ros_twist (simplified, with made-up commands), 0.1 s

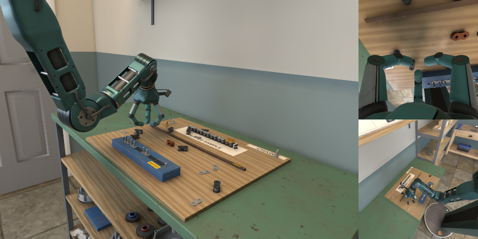R 461 117 65, -1 -1 -100, -60 -80 1, 28, tips 0 -22 136, 20 11 136, -19 11 136. Base. Camera -4 -648 368, 60 74 -30, 78 -62 3

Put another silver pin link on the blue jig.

twist: {linear: {x: 0.249, y: 0.127, z: 0.002}, angular: {x: 0.03, y: 0.02, z: -0.42}}
gripper: {position: 0.028}
thumb: {thumb_x: 0.000, thumb_y: 0.000, thumb_z: 0.000}
index: {index_x: 0.000, index_y: 0.000, index_z: 0.000}
middle: {middle_x: 0.000, middle_y: 0.000, middle_z: 0.000}
cmd_vel: {linear: {x: 0.000, y: 0.000}, angular: {z: 0.00}}
